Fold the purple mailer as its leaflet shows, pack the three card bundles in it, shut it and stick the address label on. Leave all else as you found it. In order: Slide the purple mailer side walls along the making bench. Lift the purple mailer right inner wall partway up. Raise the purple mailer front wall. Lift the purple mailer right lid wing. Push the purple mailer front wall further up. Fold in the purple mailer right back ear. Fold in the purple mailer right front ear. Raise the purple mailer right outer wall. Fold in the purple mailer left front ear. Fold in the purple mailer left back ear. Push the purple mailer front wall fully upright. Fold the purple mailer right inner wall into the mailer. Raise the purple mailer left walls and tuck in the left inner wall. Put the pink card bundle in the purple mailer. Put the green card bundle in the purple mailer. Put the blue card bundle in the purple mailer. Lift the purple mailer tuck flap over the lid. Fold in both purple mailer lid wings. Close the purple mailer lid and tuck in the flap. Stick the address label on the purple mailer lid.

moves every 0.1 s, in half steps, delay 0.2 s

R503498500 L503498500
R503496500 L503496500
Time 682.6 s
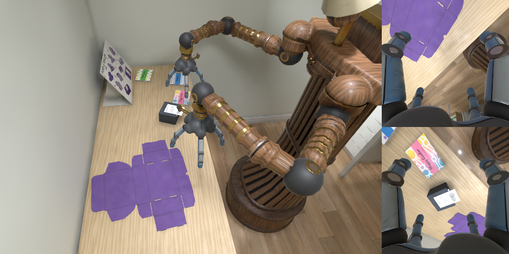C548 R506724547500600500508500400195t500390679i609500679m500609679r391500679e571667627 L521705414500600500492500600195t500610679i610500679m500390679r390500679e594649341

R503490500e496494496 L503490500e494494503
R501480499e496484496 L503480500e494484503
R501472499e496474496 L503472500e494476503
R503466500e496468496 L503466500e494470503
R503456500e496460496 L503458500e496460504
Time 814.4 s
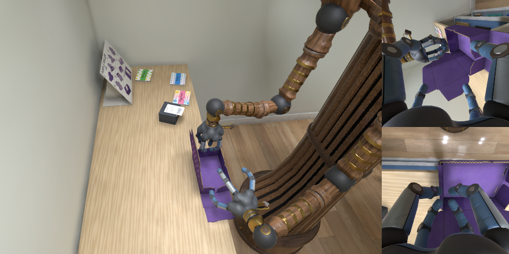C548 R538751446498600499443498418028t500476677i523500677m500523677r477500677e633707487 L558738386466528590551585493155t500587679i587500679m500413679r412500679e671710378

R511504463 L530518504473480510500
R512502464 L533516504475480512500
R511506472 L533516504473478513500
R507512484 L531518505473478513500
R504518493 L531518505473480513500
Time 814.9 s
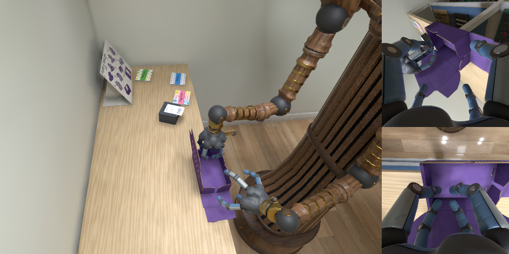C548 R541752434498600500443498418034t500473679i527500679m500527678r474500679e631706483 L566745386444546569543587477155t500587679i587500679m500413679r412500679e702708384

R504520493 L530518504473480513500
R504520493500500500500 L530520504472478515500
R504520496 L531520505472478512500
R503522500 L531520505472478512500
R501524501 L531520505473480513500
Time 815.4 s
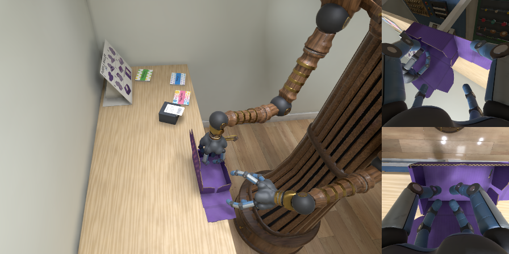C548 R541757431498600500443499418034t500473679i527500679m500527678r474500679e632706483 L574750385427553543538584462155t500587679i587500679m500413679r412500679e725700390

R501524501 L531520505473480513500
R501524501 L530520504473478513500
R501520501 L524516504479482510500
L513508504490492504500
hold
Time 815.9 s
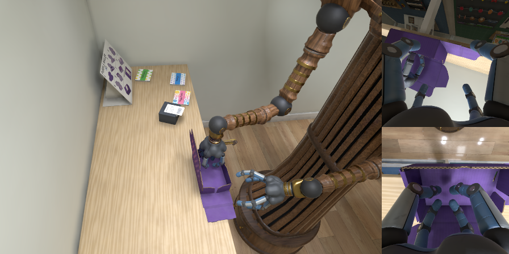C548 R542764431498600500443499418034t500473679i527500679m500527678r474500679e632706483 L580755385416551517537578450155t500587679i587500679m500413679r412500679e737692399

hold
R501500501
L501500501
Lt500494502i497499502m500502502r503500501
Lt500467508i485498507m500515507r520499506
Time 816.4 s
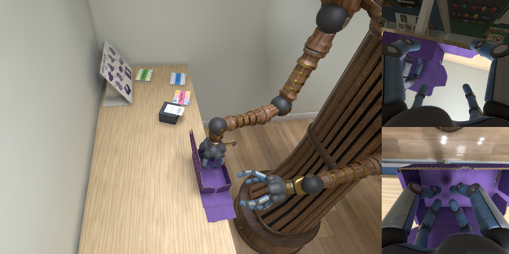C548 R542765431498600500443499418034t500473679i527500679m500527678r474500679e632706484 L582756385414550512537577448155t500587679i587500679m500413679r412500679e739690401

Lt500437506i465497510m500530511r536498510
Lt500416492i452496509m499543509r544497509
Lt500419474i460496504m499543504r535498505
Lt500446473m499526501
Lt500471480i490499499m500509500r508500500
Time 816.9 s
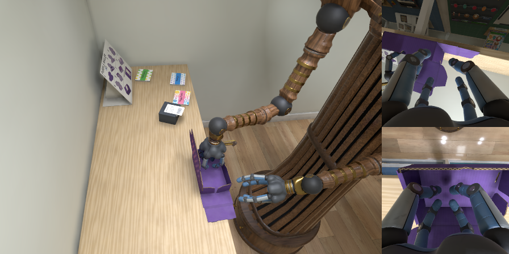C548 R542765431498600500443499418034t500473679i527500679m500527678r474500679e632706484 L582756385414550512537577448045t500510682i552496691m499445690r448497690e739690401

Lt500491492i496500499m500502499r504500499
Lt500503502i486502489m500507491r510501491
Lt500519514i492504471m501511472r512502471
Lt500524517i498505452m501505451r505503450
Lt500519513i512503456m501496452r492502453
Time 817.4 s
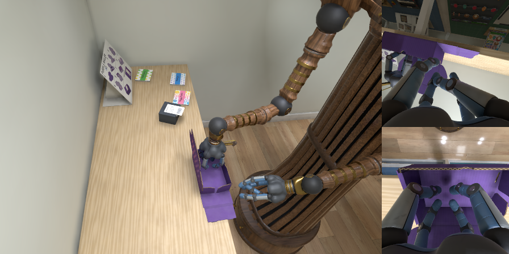C548 R542765431498600500443499418034t500473679i527500679m500527678r474500679e632706484 L582756385414550512537577448000t500476663i522497677m499470681r475498679e739690401

Lm501500465r489501476
Lt500508504m500495491
Li504500497m500497497r496500497
hold
R501508501 L501520501499500499500
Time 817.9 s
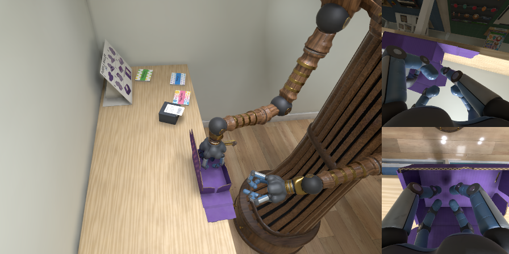C548 R542765431498600500443499418034t500473679i527500679m500527678r474500679e632706484 L582756385414550512537577448011t500498677i533500633m500467634r468500636e739690401

R503524500 L501560501497500494500e480514497
R503534500 L499584501498500493500e470520496
R501530501 L496586501500498492500e466522492
R501522501 L486576503498498493500e460524489
R501516501 L473560502499500496500e455526489
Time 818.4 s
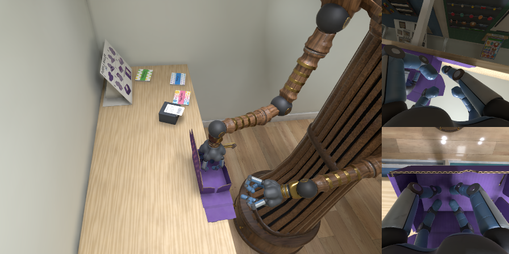C548 R542770431498600500443499418034t500473679i527500679m500527678r474500679e633706484 L581770385416553512540575447015t500500678i534500632m500466632r466500632e735693400

R501512501 L463538498
R501516501 L456516494
R501518501 L455502492
L460500492
L473496496
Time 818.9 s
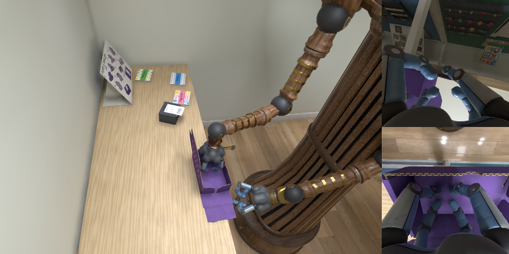C548 R542773431498600500443499418034t500474678i526500678m500527678r474500679e632706484 L571782385417555511542574447015t500500678i534500632m500466632r466500632e723699396

Rt500499501i501500501 L487488499
R503518503499500501500 L496482499
L499474499500502500500
L501468499500504500500
Rt500499502m500500501 L500466500500506500500
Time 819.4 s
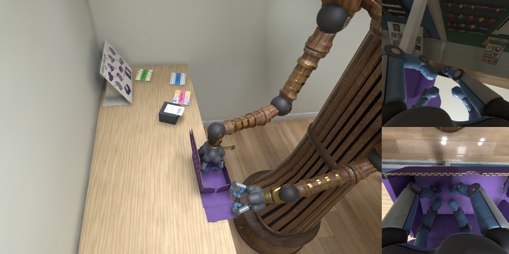C548 R542773431499600500443499418034t500474678i526500678m500527678r474500679e632706483 L566779384418556511542573447015t500500678i534500632m500466632r466500632e718702397

Ri501500502 L499466504500510500500
Rr499500501 L497464509500514500500t500497499e501500490
R501518501r499500500 L497464511500518500500e498502487
Ri502500501 L496466516500518500500t500494497
L493472518501522501500
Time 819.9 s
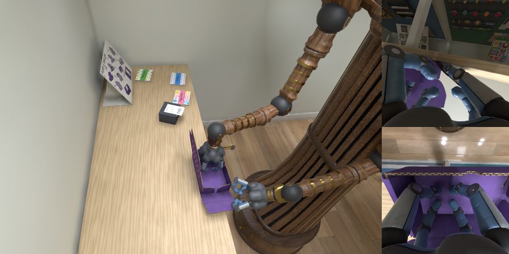C548 R542772431499600500443500418033t500474679i526500679m500527679r473500679e632706483 L566770385419556519537573443020t500506682i534500632m500466632r466500632e720701396

Rr501500500 L493478518501530501500r499501500
Rr501500500 L493482518501536501500t500488494
Rt500498501 L492484520503536500500t500486493
Ri503500501 L492488520503534500500
L493490518501528501500t500484492
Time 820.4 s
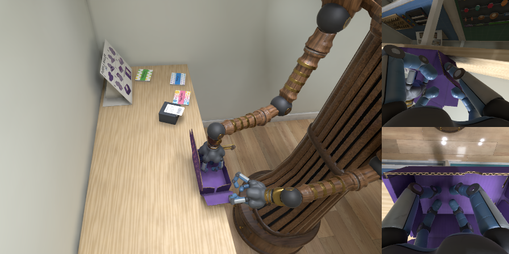C548 R541772431499600500443500418033t500474679i526500679m500526679r473500679e632706483 L565765389427556538521573435024t500509683i534500632m500466632r466499632e716703388

Rm501501500 L496492516503520500500t500483491r499502501
Rm501502500 Lt500483491
L500500508t500486491
Lt500488492
Ri503500502m500501501 L500500506t500490493
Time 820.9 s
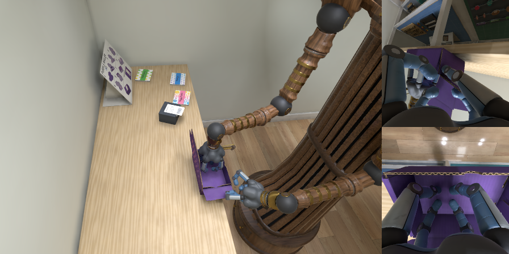C548 R541773431499600501443500418034t500473679i526500678m500527679r474500679e632706483 L564763392435556551510573432014t500500679i534500632m500466632r465500632e709706384

Rr499500500 L500500506t500492495r500502500
hold
Ri504500502 Lt500495496
L500502506500500500500t500497498
hold
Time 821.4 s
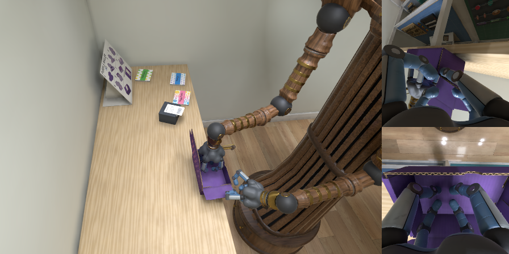C548 R541773431499600500443500418034t500473679i526500679m500527679r473500679e632706483 L564763392435556551509573432009t500494675i534500632m500466632r465501632e709706384

L500488506t500499500
L499462504t500499499
L494436503503506497500t500499499r501500500
L487420502507512493500
Ri505501503 L485426507507514490500t500489494
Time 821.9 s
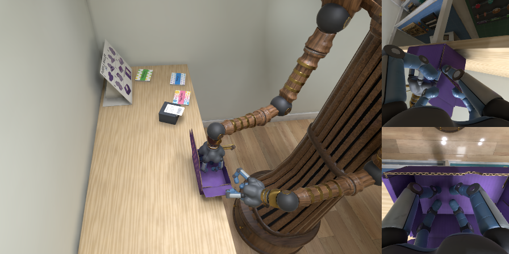C548 R541772431499600500443500418034t500473679i526500678m500526679r473500679e632706483 L564758393436557551510573432020t500505681i534500632m500466632r465501632e709706384

Rt500499501 L488450521501510490500
Ri503501502 L492482534496508490500t500488494
L492502540494506492500t500491495r500499500
L492510540493506490500
Rt500496502 L494516538494506489500t500498499
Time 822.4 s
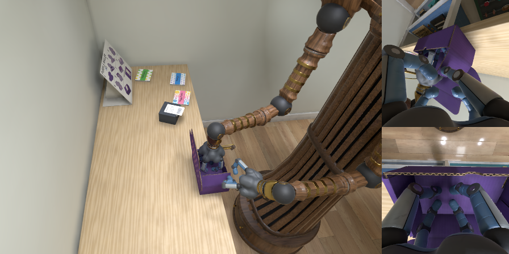C548 R541773431499600500443499418032t500475678i527500679m500526679r473500679e632706483 L561746399447563557510571431009t500494675i534500632m500466632r466501632e700708382

L493516530490508493500t500499500
L496512518484514499500t500501501
Rt500495502 L497508511480518503500
L499506510477518503500t500502501
L499506510476518505500t500504502
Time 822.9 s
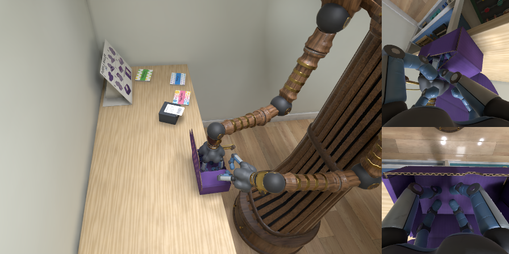C548 R541773431499600500443499418032t500475678i527500679m500526679r473500679e632706483 L560750405455571554504562422005t500491674i534500632m500466632r466500632e694709381

Rm500502501 L499506510476518505500t500505503
Rt500495503 L499506510477518503500t500507504
Rt500494503 L499506507480520503500t500509505
Rr500500501 L497506506480520503500t500509505
L497508506479520502500t500509505
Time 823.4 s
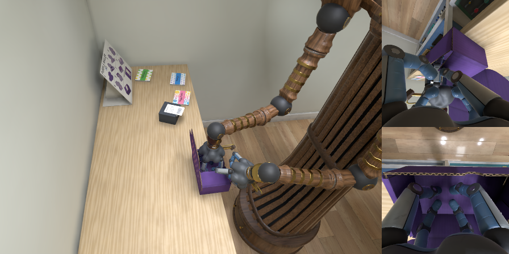C548 R541773431499600500443499418032t500474678i527500679m500526679r473500679e632706483 L560752407460579546489546412009t500494675i534500632m500466632r466500632e691709380

L499508507479520502500t500508504
Rt500493503m500502501 L499506507480520500500
Rr500500499 L499510507477518500500
L499516510472512500500
Ri504502503 L499518510470506499500
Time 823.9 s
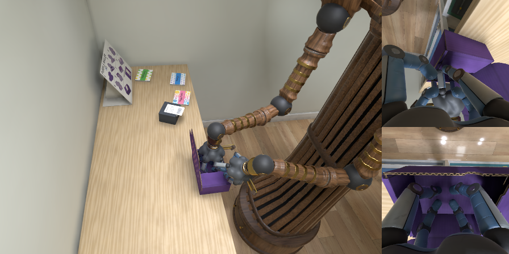C548 R541772431499600500443499418033t500474679i527499679m500527679r473500679e632706483 L560754408467587537470528409017t500502680i534500632m500466632r466500632e686710380

Rt500493503r500500501 L499516507475502498500t500502501
Rr500500501 L500512506483500497500
L500506503491498497500t500501501
Rt500492503m501502500 L500500500501500499500
Ri505503502 L501490499513502501500t500499500
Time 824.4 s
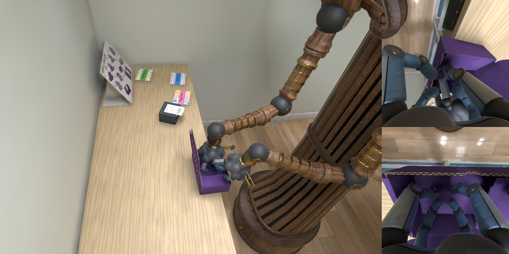C548 R541772431499600499443499418033t500474679i526499679m500527679r473500679e632706483 L560758409470593519466508406018t500503680i534500632m500466632r466500632e683710381

L501484496521502504500
Rm500499500 L501484493523500502500
L504482487523496502500
Rm499499500 L507472476523488502500
Rm499499500 L511466460524480504500
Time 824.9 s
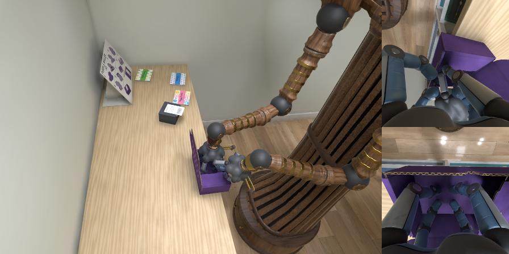C548 R541773431499600500443499418035t500474678i527499679m501528679r473500679e632706483 L560755408468589533466521408016t500502680i534500632m500466632r466500632e684710381

Ri505504503r500501500 L513472446527474504500
Rm499499500 L516484432527474504500
L517496422527476504500
L518510418528478505500
Rt500492504 L518530418527478507500t500498499
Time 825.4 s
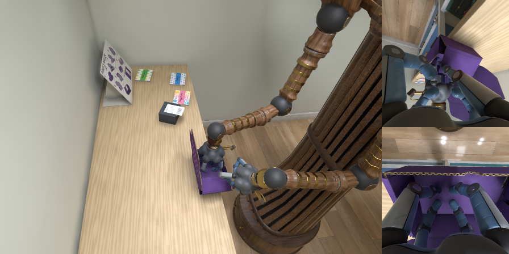C548 R541773431499600500443499418034t500474678i527499679m500527679r473500679e632706483 L562748394458579545484542411016t500502680i534500632m500466632r466500632e692709380

Ri505505503 L514534433521482504500
L507518467511492503500
hold
Rt500491504
hold
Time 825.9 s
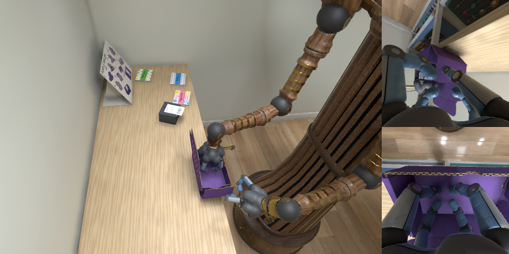C548 R541772431499600500443499418033t500474679i526499679m500527679r473500679e632706483 L565753378448567553494558419015t500500679i534500632m500466632r466500632e697709381

L513498501
L537496499
Rm501500500 L547496495501498496500
L535496492506496491500
Rt500490503i506505502 L514498491510492484500
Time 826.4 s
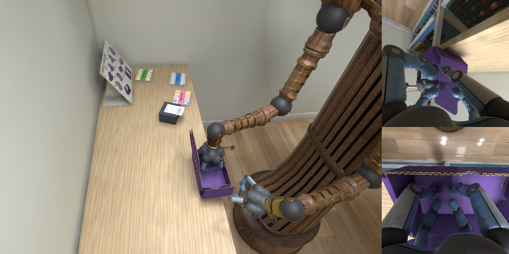C548 R541772431499600500443499418033t500474679i526499679m500527679r473500679e632706483 L570753377448568552495558419015t500500679i534500632m500466632r466500632e701708381

L494498489512490479500
L483500486515488476500
Rt500491504m499501500 L480502486518488473500
Ri506505503 L480500486518488473500
Rt500492504r499500500 L481498485515488473500
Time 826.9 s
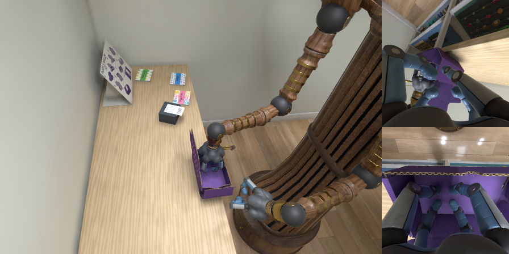C548 R541773431499600500443499418034t500473678i527500678m501526679r474500679e632706483 L571753374456570555513566426015t500500679i534500632m500466632r466500632e697709381

L483500486515488473500
L480502486515488473500
Rt500492504 L480500486515488473500
Ri506505504 L480500486517486474500
L480502486517486474500
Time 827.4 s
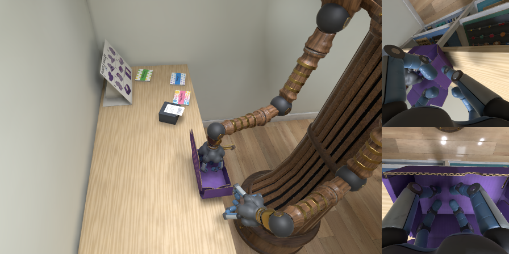C548 R541773431499600500443499418034t500473678i527500678m500527679r473500679e632706483 L566753370467571562539570441015t500500679i534500632m500466632r466500632e680710379

L481500485515488473500
L481500485515488473500
L480500486515488473500
Rt500493503 L484500490512490479500
L493500496
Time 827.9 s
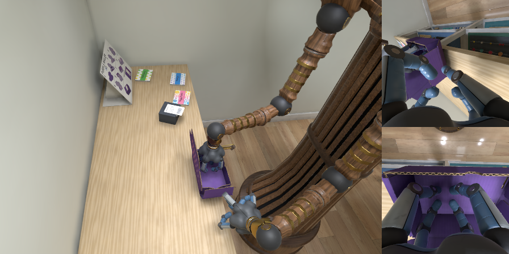C548 R541772431499600500443499418034t500473679i526500679m500527679r473500679e632706483 L561753366476567570564565459015t500500679i534500632m500466632r466500632e664710377

hold
Ri507504503
hold
Lt500504501i501500503m500499503r499500503
Lt500529510i510500523m500490523r490500523
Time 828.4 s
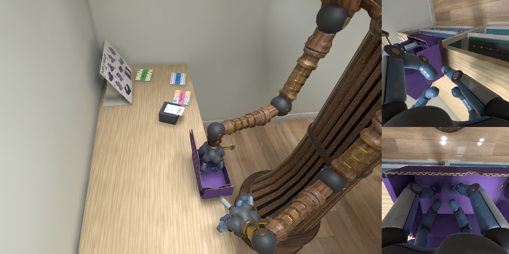C548 R541772431499600500443499418034t500473679i526500679m500527679r473500679e632706483 L559753364479566572569562463015t500500679i534500632m500466632r466500632e658709376

Lt500568511i537500543m500463543r463500543
Lt500591501i564500541m500436541r436500541
Rt500494503 Lt500573491i562500521m500438521r438500521
Lt500540490
Lt500518493i516500498m500484498r484500498
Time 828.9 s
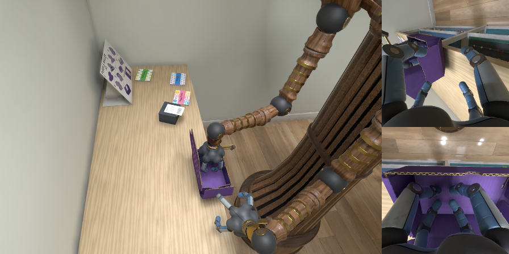C548 R541773431499600500443499418034t500474679i527500679m500527679r473500679e632706483 L559754364479566572569562463145t500581689i583500680m500417680r417500680e658709376

hold
hold
hold
Lt500501500
Ri508503503 Lt500492500i494500500m500505500r506500500
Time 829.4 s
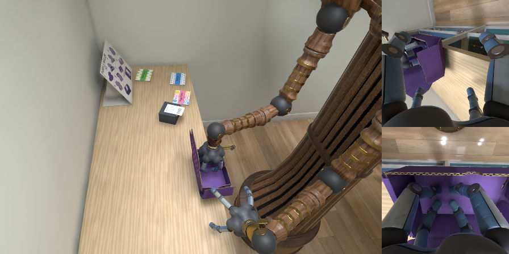C548 R541773431499600500443499418034t500474679i527501679m500527679r473500679e632706483 L559753364479566572569562463195t500610679i610500679m500390679r391500679e658709376

L499498501t500487500i489500500m500511500r511500500
Ri508503504 Li488500500m500512500r512500500
L497500503t500492500i488500500m500511500r512500500
L497500503t500495500i488500500m500511500r512500500
L497498503t500495500i488500500m500511500r512500500
Ri508502504 L497498503t500495500i488500500m500511500r512500500
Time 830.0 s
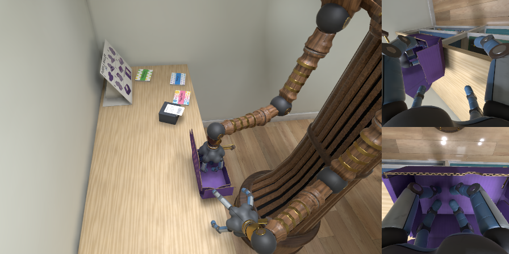C548 R541773431499600500443499418034t500474679i527501679m500527679r473500679e632706483 L559754364479566572569562463170t500595679i594500679m500405679r407500679e657709376

L496500501t500493500i488500500m500511500r512500500
Lt500492500i488500500m500511500r512500500
L499498501t500491500i488500500m500512500r512500500
L497498503t500491500i488500500m500512500r512500500
Lt500491500i488500500m500512500r512500500
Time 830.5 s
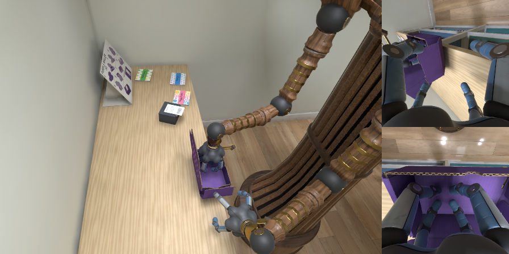C548 R541773431499600500443499418034t500474679i527500679m500527679r473500679e632706483 L558754364479566572569562463145t500586679i577500679m500421679r423500679e657708375

L497500503t500491500i488500500m500512500r512500500
L496500501t500491500i488500500m500512500r512500500
L496498501t500489500i488500500m500512500r512500500
Lt500488500i488500500m500512500r512500500
Ri508501504 L499498501t500488500i495500500m500511500r505500500
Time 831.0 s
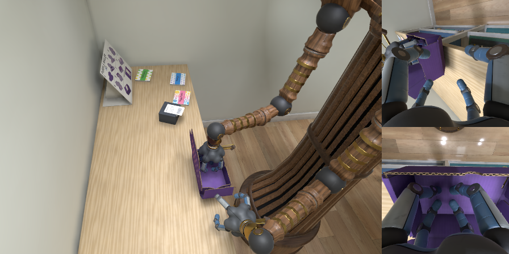C548 R541773431499600500443499418034t500474679i527500679m500527679r473500679e632706483 L557754364479566572569562463110t500570679i557500679m500441679r443500679e656708375

L497498503t500487500i495500500m500506500r505500500
L497498503t500487500m500504500
L497500503t500497499i493500499m500506499r507500499
Rt500494502 L497500503t500488496i479500493m500521493r520500493
Ri509501504 L497498503t500497499i497500499m500503499r502500499
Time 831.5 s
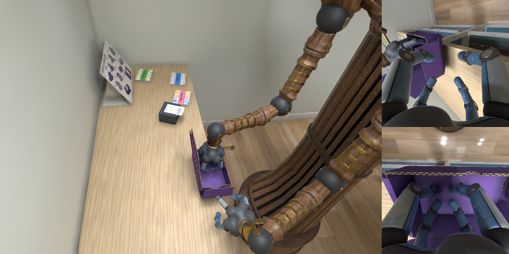C548 R541772431499600500443499418034t500474679i527500679m500527679r473500679e632706483 L556753365479566572569562463079t500551679i548500679m500452679r453500679e655708375

L499498501t500488497i490500496m500510496r510500496
L499500501t500502502i512500504m500488504r489500504
L499500504t500503502
L499500504m500490503
Rt500495503i509502504 L500502506
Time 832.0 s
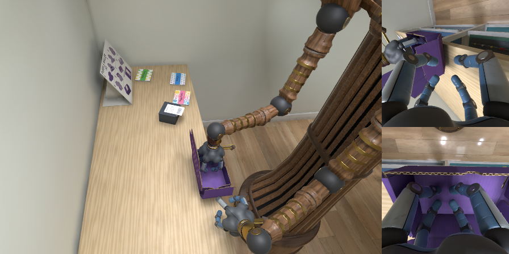C548 R541773431499600500443499418035t500473678i527500679m500527679r473500679e632706483 L555754365479566572569562463058t500541677i536500676m500464676r464500676e654708375

hold
L500500506
L499500504
L499502504
Rt500495502 L499502504
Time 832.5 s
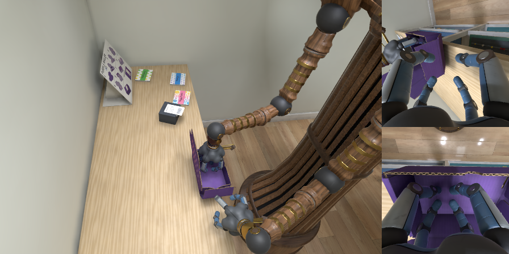C548 R541773431499600500443499418034t500474679i527500679m500527679r473500679e632706483 L555754366479566572569562463073t500546679i547500679m500454679r454500679e654708375

hold
L500500506
L500502506
hold
Rt500496503 L499500504
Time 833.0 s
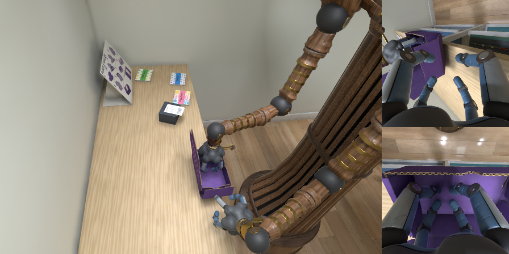C548 R541773431499600500443499418034t500473678i527500679m500527679r473500679e632706483 L554755366479566572569562463073t500546679i547500679m500454679r454500679e655708375

L500500506
Ri510501504 L500502506
hold
L499500504
Rt500494502 L499500504
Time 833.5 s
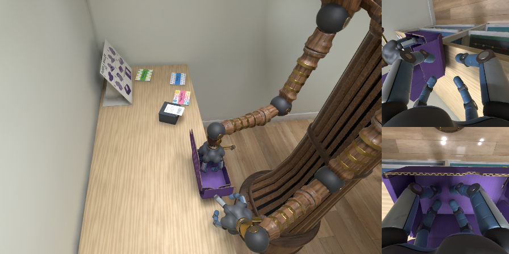C548 R541772431499600500443499418033t500474679i527501679m500527679r473500679e632706483 L554755367479566572569562463073t500546679i547500679m500454679r454500679e655708376

L500502506
L500502506
hold
Rt500495503 L499500504
Ri510500505
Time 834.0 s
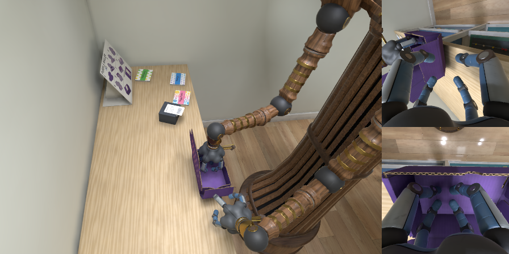C548 R541773431499600500443499418034t500473678i527500679m500527679r473500679e632706483 L554756368479566572569562463073t500546679i547500679m500454679r454500679e655708376

hold
hold
L497500514
L495502526
L495502528
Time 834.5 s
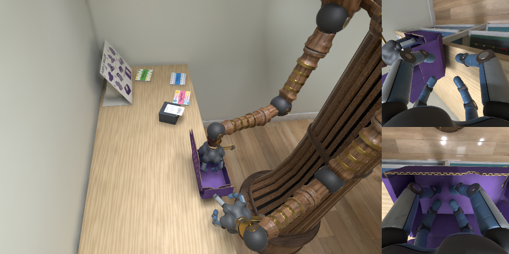C548 R541772431499600500443499418034t500474679i527500679m500527679r473500679e632706483 L553756368479566572569562463073t500546679i547500679m500454679r454500679e655708376

L496500527500498500500
Rt500495502 L496498527
L496496527
L496494527
L496494527i500501500
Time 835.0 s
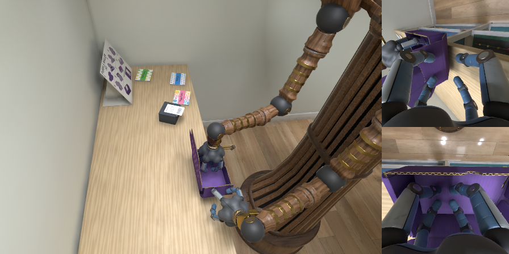C548 R541772431499600500443499418034t500473679i527500679m500527679r473500679e632706483 L552756376478566572570562464073t500546679i547500679m500454679r454500679e657709377

L496494527
Rt500496502 L496494527
L496494527
L498496528t500501500m500499500r499500500
L493500533500500497500i501500500
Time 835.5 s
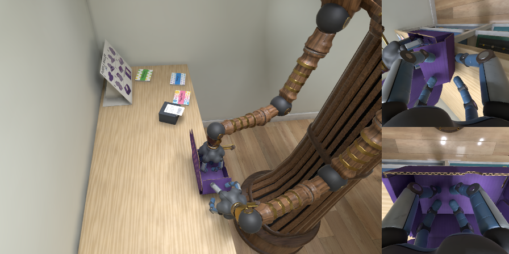C548 R541772431499600500443499418034t500473679i527500679m500527679r473500679e632706483 L551755383478566572570562464073t500546679i546501679m500454679r454500679e659709378

L492504537501500496500t500501500i502499500
L491504541501500496500r499500500
Ri511501504 L492504540499500496500
L493502530490498496500i502499500
L495500523480498495500
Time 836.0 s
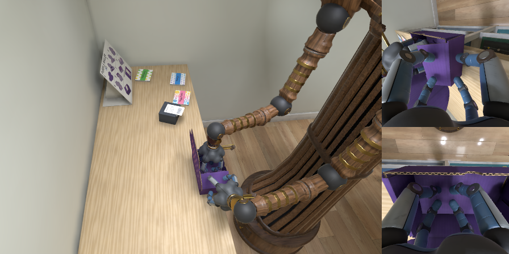C548 R541772431499600500443499418034t500473679i527500679m500527679r473500679e632706483 L549756392481567572571560464075t500547679i547500679m500453679r453500679e659709379

L497498520477498495500
L497498517477498495500i501500500
L499500513484498496500
L500502508493500499500
L500502508490500499500
